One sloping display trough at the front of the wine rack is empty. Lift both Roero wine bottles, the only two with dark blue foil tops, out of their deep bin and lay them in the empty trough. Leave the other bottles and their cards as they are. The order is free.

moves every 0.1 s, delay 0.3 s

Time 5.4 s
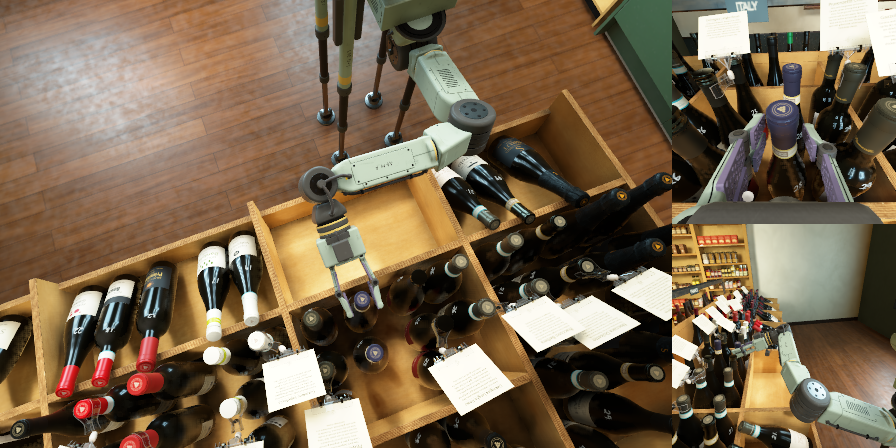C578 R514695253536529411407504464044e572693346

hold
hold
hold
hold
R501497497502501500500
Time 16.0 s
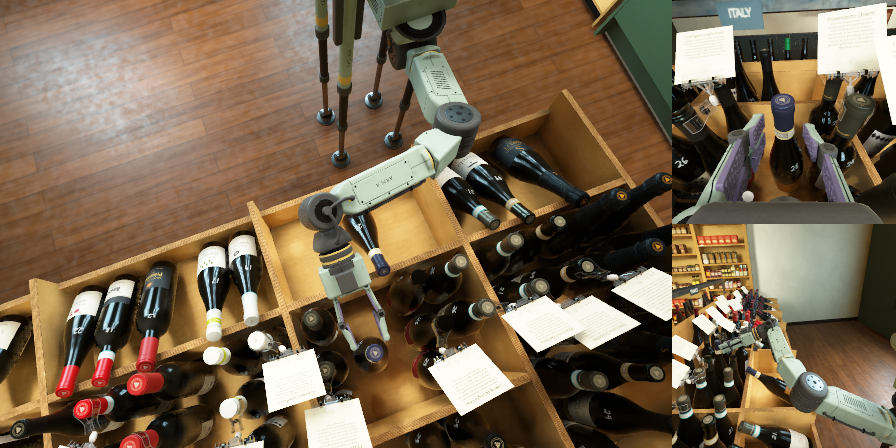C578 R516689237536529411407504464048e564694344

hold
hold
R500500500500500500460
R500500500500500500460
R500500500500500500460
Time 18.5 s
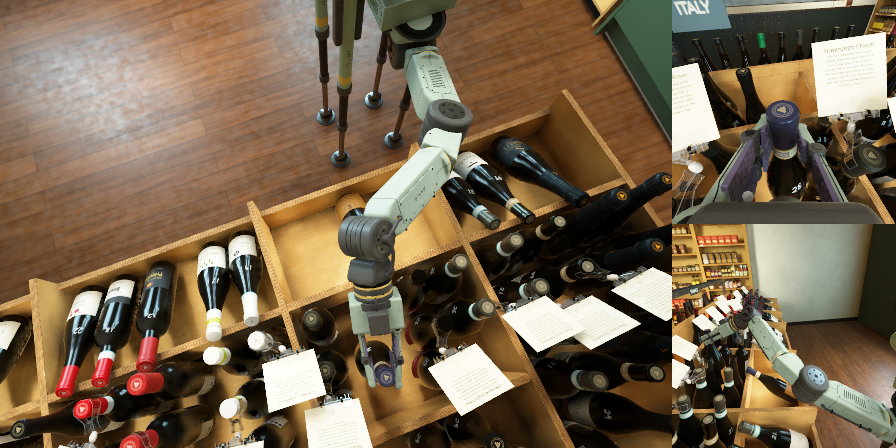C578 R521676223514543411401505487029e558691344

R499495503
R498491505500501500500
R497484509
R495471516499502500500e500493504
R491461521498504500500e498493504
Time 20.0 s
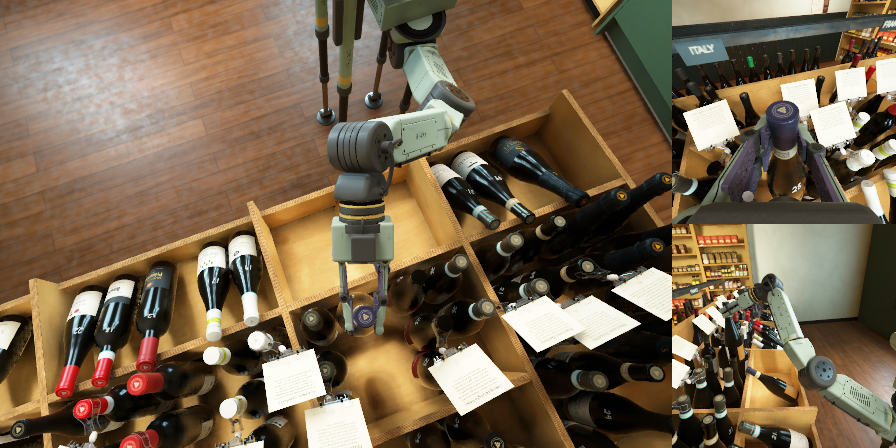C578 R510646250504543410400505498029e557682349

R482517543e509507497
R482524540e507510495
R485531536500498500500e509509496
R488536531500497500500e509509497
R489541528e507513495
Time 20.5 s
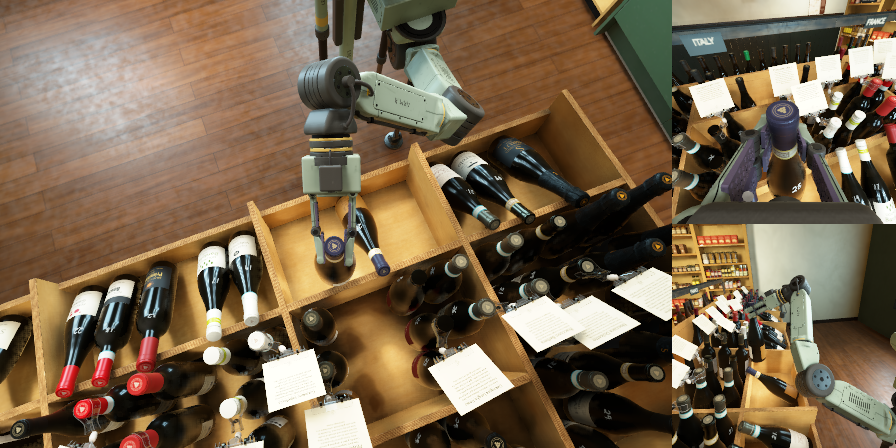C578 R499651274503542409400505498029e562685348

R490545526500497499500e504517492
R491547526e505510495
R491546526501497500500e505504499
R492543524501497500500e501504499
R492538520e501498501
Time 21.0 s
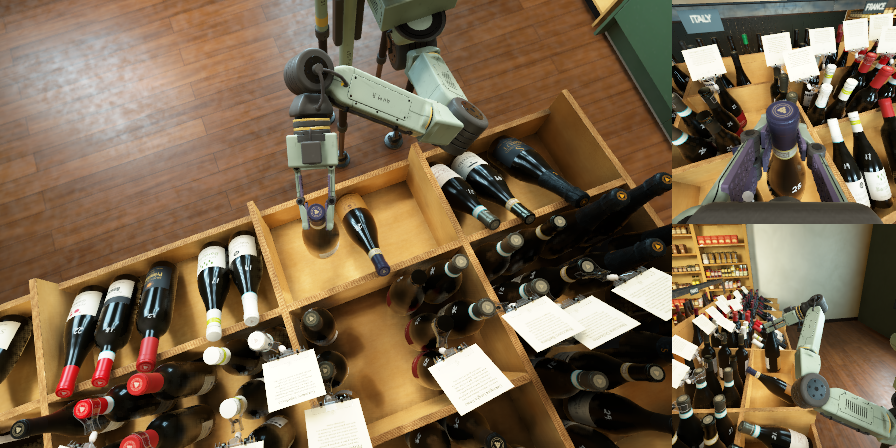C578 R492671291506542409400504495029e566692345

R494534515500498499500e501497501
R498528511
R499521505500498500500
R502515496499498500500
R506505483497497501500
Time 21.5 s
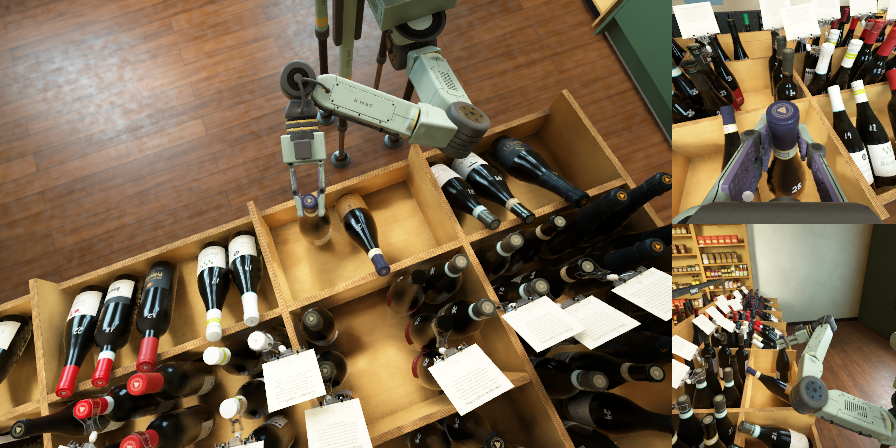C578 R487695302510542410400504491029e568693344

R511498471495494501500e505504499
R513500462493492500500
R513502460494492498500
R513506461494492496500
R514509461494492494500e495503498
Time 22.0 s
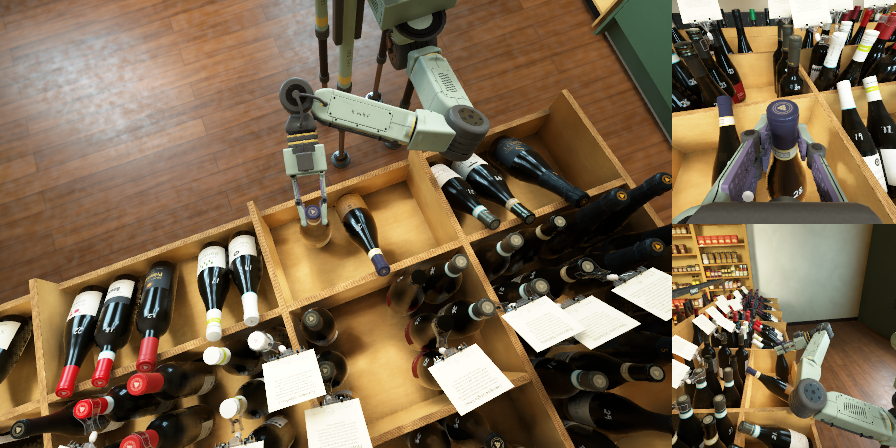C578 R489701296514538409401501485029e569696343

R513513462496492494500e494507496
R512515465500494494500
R509516474506497497500
R506517484512499500500
R502520496515501502500
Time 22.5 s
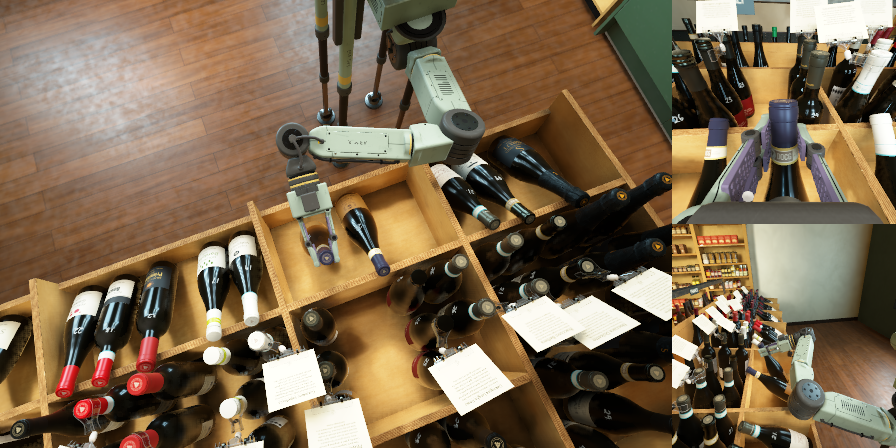C578 R495703275529528408405499470028e567698342

R498522505516501503500
R498518506513500503500
R498513503510500503500
R499509501507500502500
R500504500504501501500
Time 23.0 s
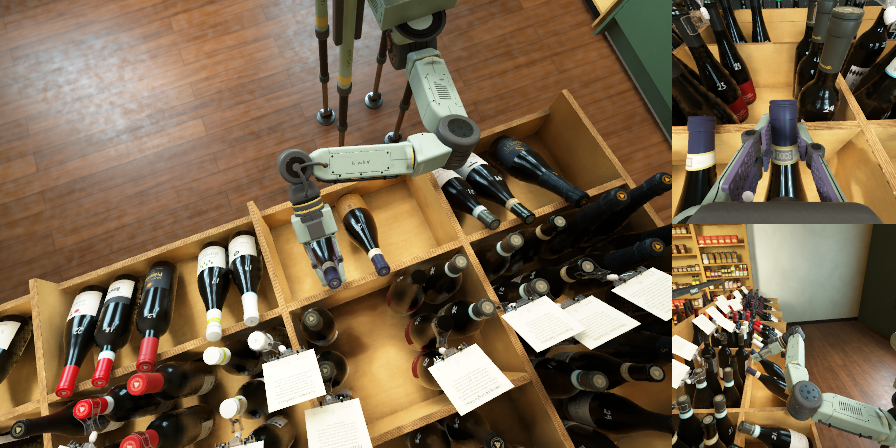C578 R498713269530549418406503467028e565702340

R499502501
hold
R499501502
hold
hold
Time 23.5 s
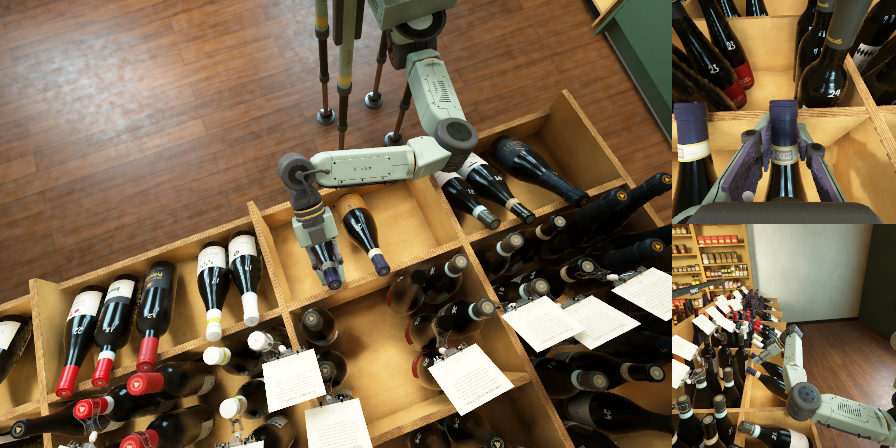C578 R498716268529556422405503468028e565704340

R499500500501500500500
R500500498500500499500
R501498496496500498500e501504499
R502497495492501497500e505503500
R502496496491501497500
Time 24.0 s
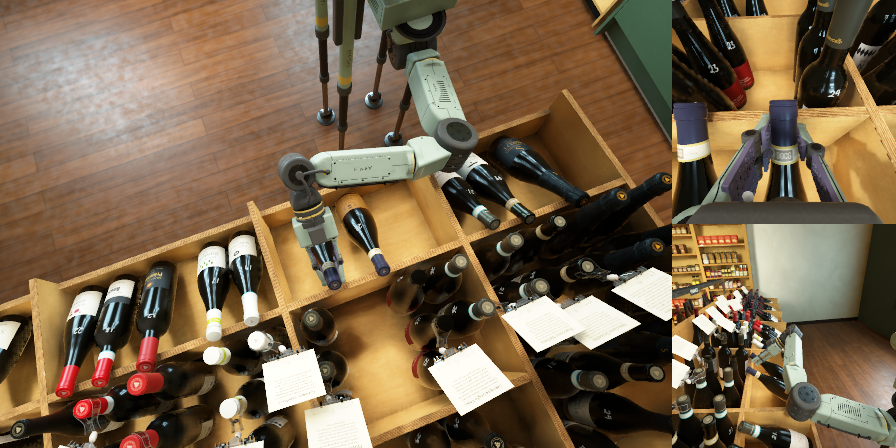C578 R498716268529556422406503467028e565704340

R502497498492500497500
R501497499494500498500
hold
R501498499
hold
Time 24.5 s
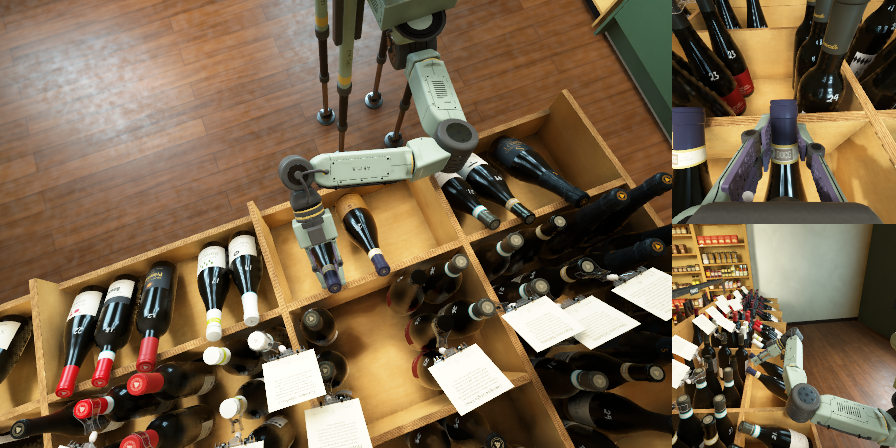C578 R498716267530548418405503468028e566704340

R502500498498500499510
hold
R501500499499500499516
hold
hold
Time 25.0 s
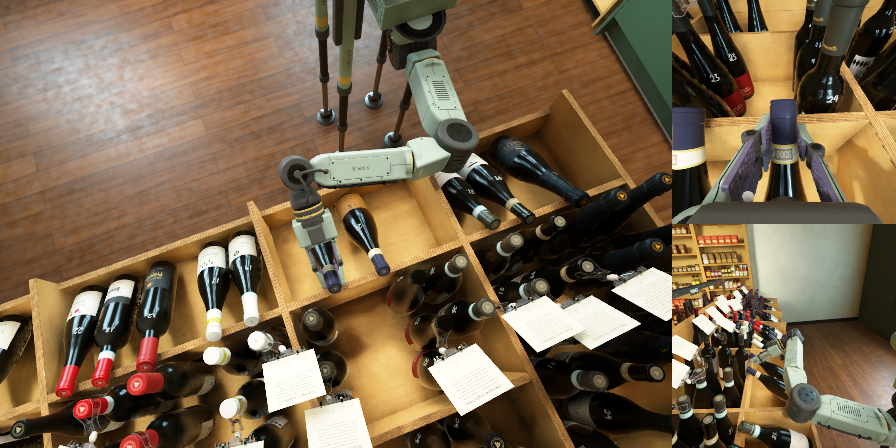C578 R498716267530547417405503468028e566704340

hold
R500500501499500500536
R499498504
R497494509500500500500
R494488518
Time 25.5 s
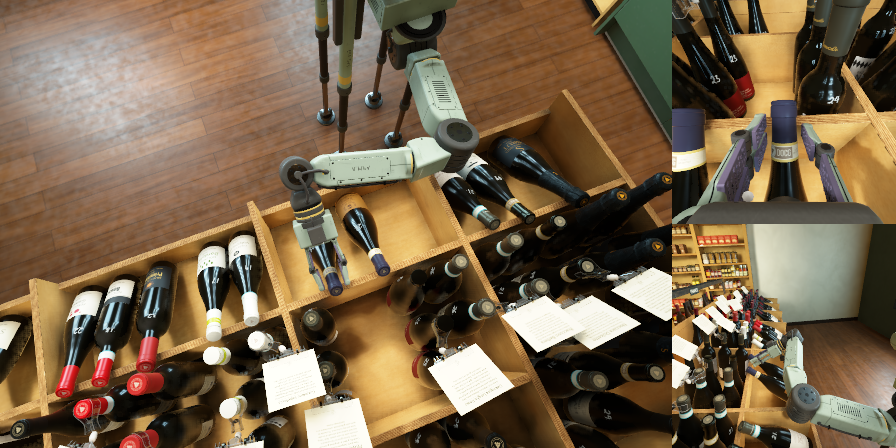C578 R499716266530546416405504468044e566704340

R491481525500501500500
R490474525500503500500
R491470522500505500500e499487505
R493470518500505500500e501489505
R496475511501505500500e502489505
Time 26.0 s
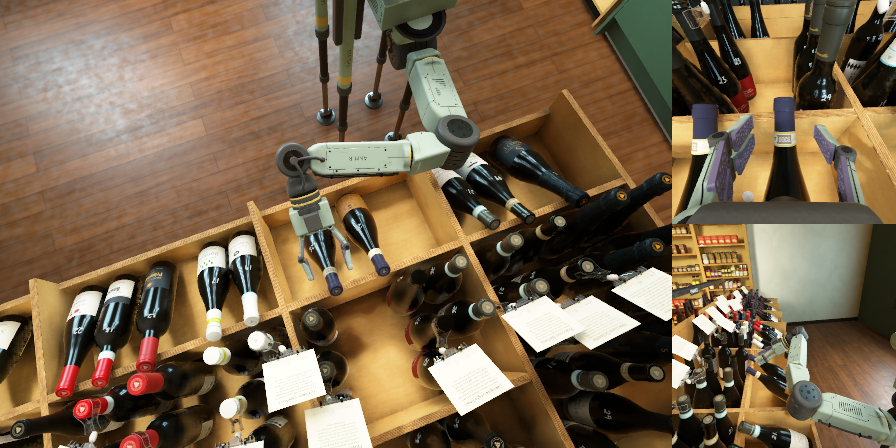C578 R496711274530545416405503468080e565701341

R497481506500504500500e502492504
R498489504500502500500
R499495502
hold
hold
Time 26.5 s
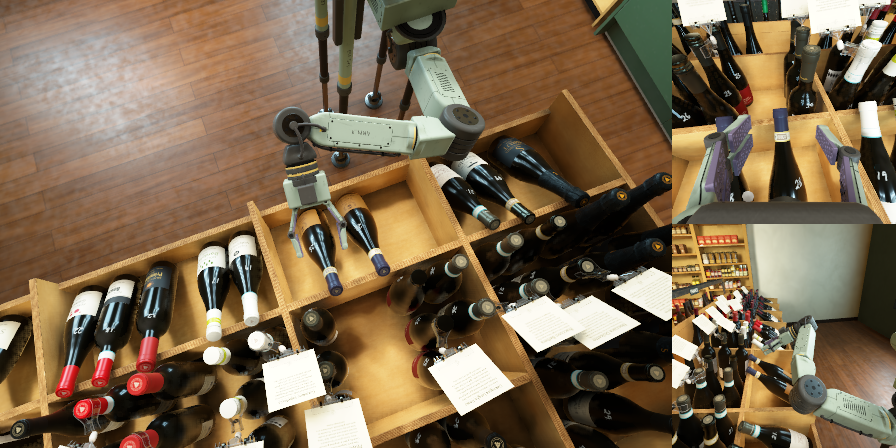C578 R493697282522545414403503477080e566695344

hold
hold
hold
hold
hold
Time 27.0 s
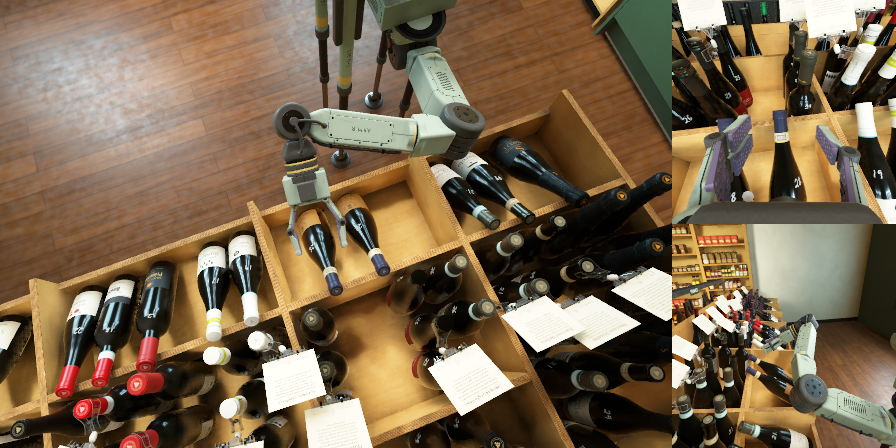C578 R492695283522546414403503477080e565694344

hold
hold
hold
hold
hold
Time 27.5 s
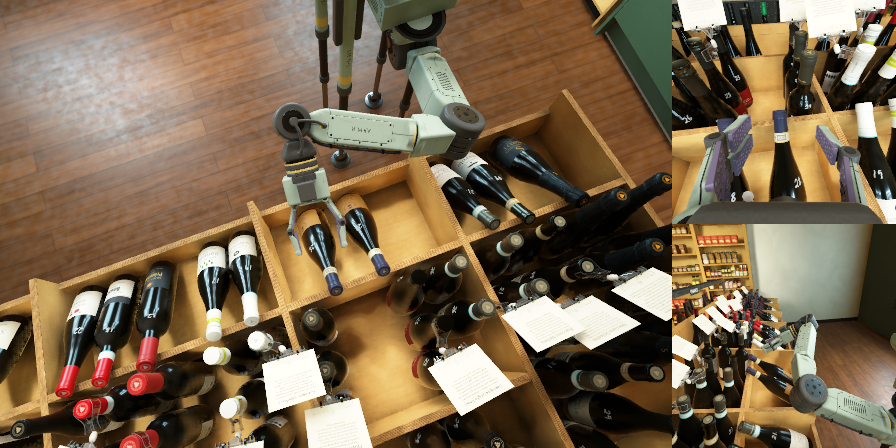C578 R492695283522545414403503477080e565694344

done
